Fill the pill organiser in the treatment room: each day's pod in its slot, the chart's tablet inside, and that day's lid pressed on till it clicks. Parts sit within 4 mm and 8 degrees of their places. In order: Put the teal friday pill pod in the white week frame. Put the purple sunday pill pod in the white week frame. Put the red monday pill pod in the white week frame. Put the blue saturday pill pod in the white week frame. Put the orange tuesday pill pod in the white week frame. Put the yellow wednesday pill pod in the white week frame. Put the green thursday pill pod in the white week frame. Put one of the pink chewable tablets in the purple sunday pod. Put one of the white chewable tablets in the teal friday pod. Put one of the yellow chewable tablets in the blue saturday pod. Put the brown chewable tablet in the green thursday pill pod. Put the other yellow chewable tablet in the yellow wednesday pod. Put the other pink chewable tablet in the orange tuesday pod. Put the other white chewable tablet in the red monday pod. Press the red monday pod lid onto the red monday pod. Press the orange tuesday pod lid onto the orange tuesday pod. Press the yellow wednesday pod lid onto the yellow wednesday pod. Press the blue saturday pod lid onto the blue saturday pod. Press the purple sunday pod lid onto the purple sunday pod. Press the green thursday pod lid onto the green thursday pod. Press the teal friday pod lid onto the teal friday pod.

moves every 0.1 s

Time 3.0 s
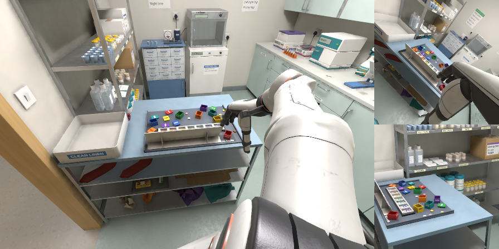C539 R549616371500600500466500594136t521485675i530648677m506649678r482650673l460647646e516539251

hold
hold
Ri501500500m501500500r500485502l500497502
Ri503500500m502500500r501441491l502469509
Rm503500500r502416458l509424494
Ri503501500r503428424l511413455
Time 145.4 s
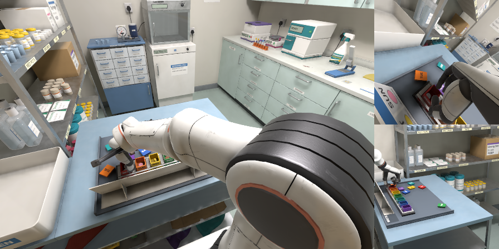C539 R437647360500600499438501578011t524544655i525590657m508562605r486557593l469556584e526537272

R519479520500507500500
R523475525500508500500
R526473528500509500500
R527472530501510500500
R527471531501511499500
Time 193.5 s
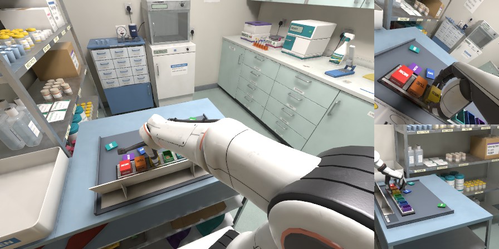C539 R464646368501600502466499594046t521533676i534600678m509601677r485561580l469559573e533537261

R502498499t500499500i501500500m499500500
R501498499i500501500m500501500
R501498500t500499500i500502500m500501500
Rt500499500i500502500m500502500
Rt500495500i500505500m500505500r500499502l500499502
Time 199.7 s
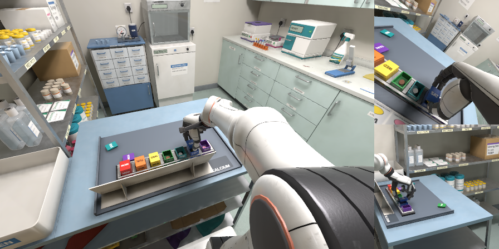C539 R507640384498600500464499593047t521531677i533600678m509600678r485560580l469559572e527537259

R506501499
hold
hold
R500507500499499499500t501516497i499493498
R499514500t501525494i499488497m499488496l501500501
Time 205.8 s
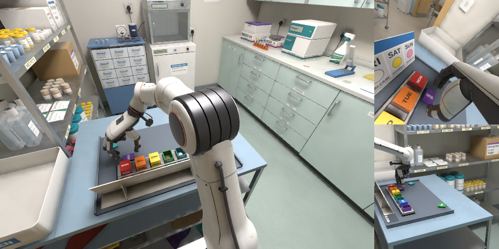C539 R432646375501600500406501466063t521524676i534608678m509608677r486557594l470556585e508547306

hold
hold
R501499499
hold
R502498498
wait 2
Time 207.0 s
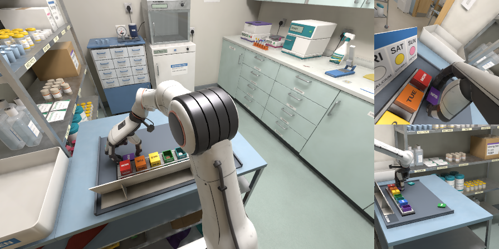C539 R433652374501600499406501466063t521524676i534608678m509608677r486557594l470556585e507547307

R501507500
hold
hold
Rt500503500i500497500m500498500
Rt500509500i500491500m500492500
R501499499t500501500i500499500m500500501
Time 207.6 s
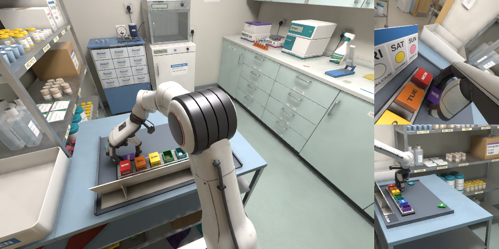C539 R433654374501600500406500466053t521529677i534603678m509604678r486557594l470556585e507547307

Rt500505500i499498500m500499500r500500499l501500499
Rt501509499i499496499m500497499r500500496l501500496
Rt501514498i499492499m500493498
Rr500500496l501501496
Rt501511498i500493499m500494499r500500496l501501496
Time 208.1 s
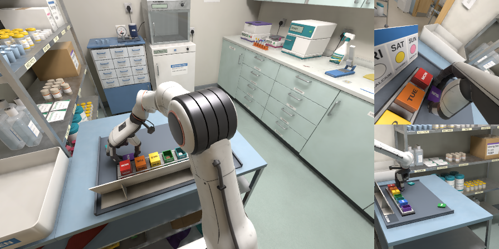C539 R433654374501600500406500466048t521533676i533602678m509603677r486557589l470556580e507547307

Rr500500496
Rr500501496l500501497
Rr500501496l500501497
hold
Rr500501496l500501497
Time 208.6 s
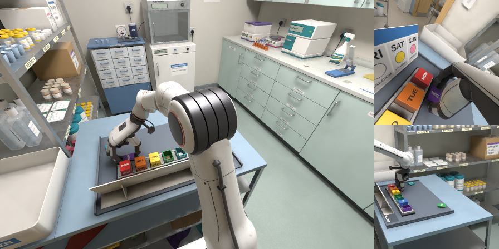C539 R433654374501600500406500466047t522533676i534602678m509602677r486558583l470558575e507547307

R501497499
R503488499
R507477500500503500500r499502498l500501498
R517469503500508500500
R527469505500513500500
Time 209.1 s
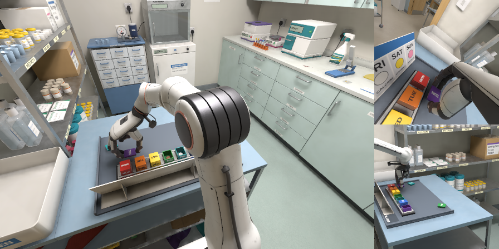C539 R438644375500600500403500474047t522533676i534602678m509602677r486560580l469559572e510545303

R533475505500516500500
R536483505500517500500
R537491506500518500500
R537494506500518500500
R537497506500518499500
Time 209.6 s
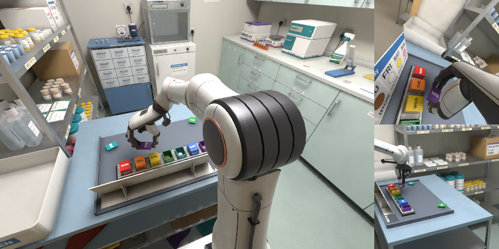C539 R457637378499600499400499508047t522533676i534602678m509602677r486560580l469559572e520539289

R536499506500517499500
R537500505500517499500
R537500505500518499500
R536500506500518499500
R536500506500517499500
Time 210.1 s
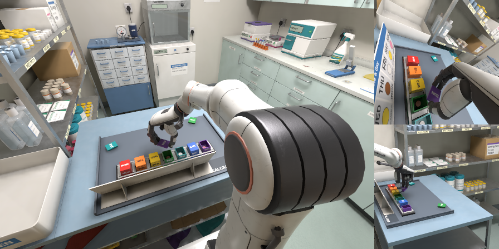C539 R477637382499600499409499541047t522533676i534602678m509602677r486560580l469559572e525537279

R536501506501517498500
R537501506501518498500
R536500506500518499500
R536500506500517499500
R536501506500517499500
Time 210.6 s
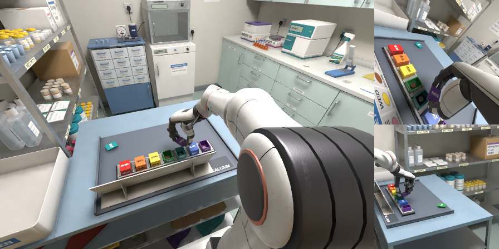C539 R497637385499600499428500569047t522533676i534602678m509602677r486560580l469559572e526537270

R536500506500518499500
R536500506500518498500
R535500506500517498500
R535501505500517499500
R532502505501516499500
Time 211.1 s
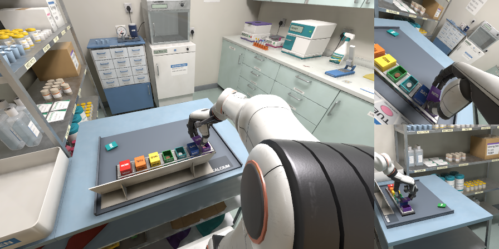C539 R516638388498600499455500589047t522533676i534602678m509602677r486560580l469559572e526537266

R525505505501512498500
R518509503500508498500
R510507502
R503502501500501499500
R500499500
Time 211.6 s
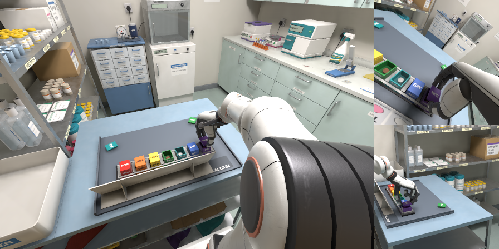C539 R523641389499600499465500594047t522533676i534602678m509602677r486560580l469559572e526537266

hold
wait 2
R500500500
R499500501
hold
hold
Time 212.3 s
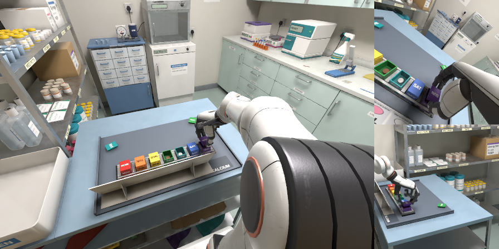C539 R522641389500600499465500594047t522533676i534602678m509602677r486560580l469559572e526537266

hold
R501507499500501500500t502519496i498490498m499491498r500501500l501500501
R500514498t503528493i498485497m499487496
R500514499t503529492m499486496
R500510499t503531492i498483497m500486496
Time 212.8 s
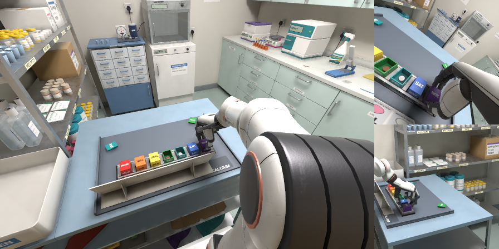C539 R522645389500600499466500594046t522533676i533601678m509601677r486561580l469559573e526537268

R500509499
R500512499i498484496
R500516499
R500518499
R500516499
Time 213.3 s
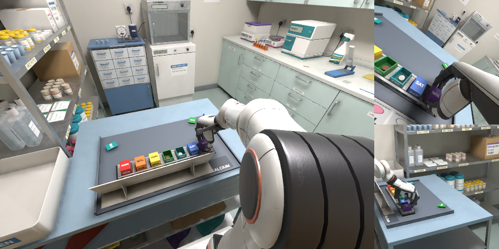C539 R522647390499600500466499594045t522533676i533599677m510599676r486561580l469559573e526537269

hold
hold
R500509499t501526494i499488498m499490498r500501499l500500499
R500505499t501518496i500492499m499493499
R500501499t500506499i500497500m500497500r500500499l501500500
R500498499t500499500i500500499m501500500r500499500l500500501
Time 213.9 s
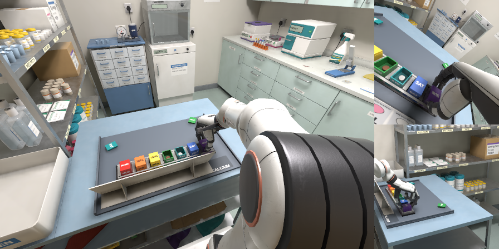C539 R522646389500600500466500594047t522532677i533600678m509600677r486561579l469559572e526537268

R500498499t500499500i500501499m500501499
Rt500499500i500502500
Rt500499500m500502500
Rt500495500i500504501m500505501r500499502l501499502
Ri500504500m500506501r500496504
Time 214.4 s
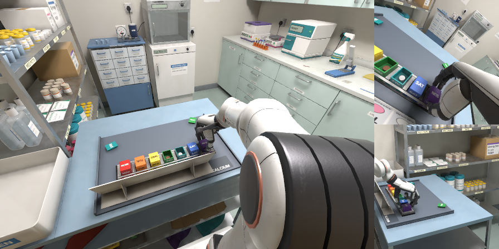C539 R522646389500600499466501594056t522527677i533604678m510605677r486560581l469559574e526537268

Rm500504501r500498508l502497505
R500498500t499499500i500502500l502496505
R500490503500501500500t499499500i500502500m500501500r500500504l501498507
R498481509500503500500i500502500r500500503
R495478522500507500500t500499500r500500503l500501504
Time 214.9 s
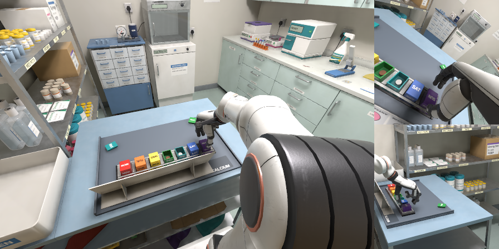C539 R522640392499600499469500595062t521525677i533608678m510608678r486557589l470555582e526537267

R492482535500510500500r500500503l500500503
R490489544500513499500r500500503
R488496548500514499500r500500503
R487501550501515500500
R488504549502515500500
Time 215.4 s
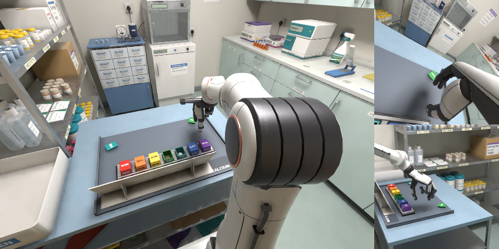C539 R516637417500600498495502600063t521524677i533608678m509608678r486557594l470555584e526538285

R488505550502515500500
R489506548502514500500
R489509546502514499500
R490511541502513499500
R493515530502509500500
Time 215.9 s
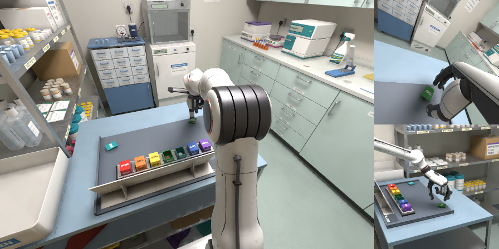C540 R510642442500600498520502598063t521524677i533608678m509608678r486557594l470555584e522546309

R497516518502505500500
R499510508
R500503502501501499500
hold
hold
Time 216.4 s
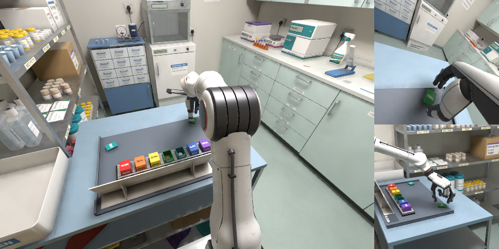C539 R510646446500600499524501597063t521524677i533608678m509608678r486557594l470555584e520549315

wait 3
R500499498
hold
hold
R501499499
hold
R501504499
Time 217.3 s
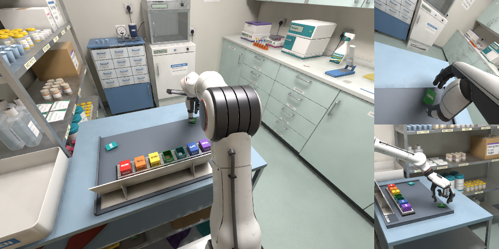C539 R510646445500600499524500597063t521524677i533608678m509608678r486557594l470555584e520549314

R500513500
R500518500
R500516499
R500510499
R500504499
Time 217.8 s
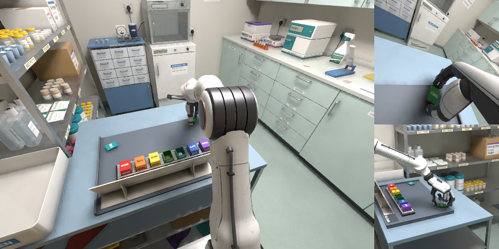C539 R510653445500600499524501597063t521524677i533608678m509608678r486557594l470555584e520550317

hold
hold
Rt500506500i500495500m499495500
Rt500511500i500490500m499489500
Rt500503500i500499500m500499500
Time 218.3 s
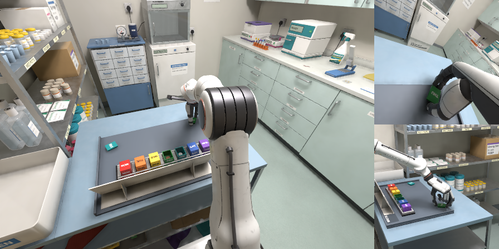C539 R510654445500600499524501597050t521530677i533602678m509601678r486557594l470555584e520550317

Rt500507499i500498500m500498500r500500498l501500498
Rt501511498i500497500m500497499r500500496l501501496
Rt501514497i500493499m500494498
Rt501511498m500494499r500500496l501501496
Ri499493499m500494499r499500496l501501497
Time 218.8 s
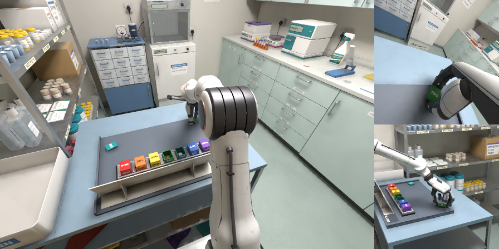C539 R510654445500600499524500597048t522533676i534602678m509602678r486557589l470556580e520550317

Rr499500496l501501497
Rt500511498r500501496l500501497
Rr500501496l500500497
Rr500501496l500501497
hold
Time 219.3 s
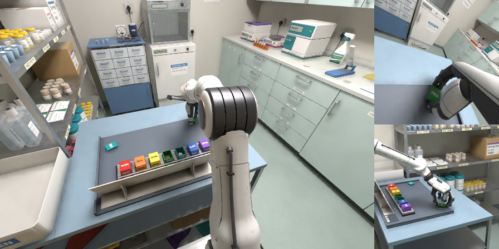C539 R510654445500600500524500597047t521533676i533602678m509602678r486558583l470558575e520550317

R499496495500499501500r500501497l500501497
R495489486500497500500
R490484474501494500500t501511498r499502498l500501498
R484484462500491500500
R481487453499489500500
